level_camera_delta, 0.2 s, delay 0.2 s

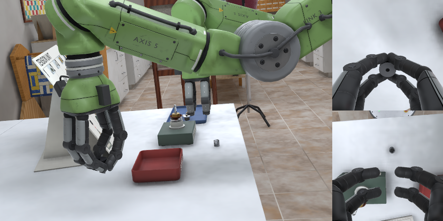R 57 270 1041, 0 100 0, -13 0 -99, 21, tips 18 -18 130, 18 18 131, -18 18 131, -18 -18 131. L -138 245 690, 0 100 0, 71 0 71, 0, tips 19 6 146, 18 -7 146, -18 -6 146, -18 6 146. Base. Camera 1262, -2 24 97, 99 10 0

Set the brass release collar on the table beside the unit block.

R449475550500500499501t500500500i500500500m500500500r500500500 L499500500500500500501t500492496i500512495m500512495r500488494 B500500500
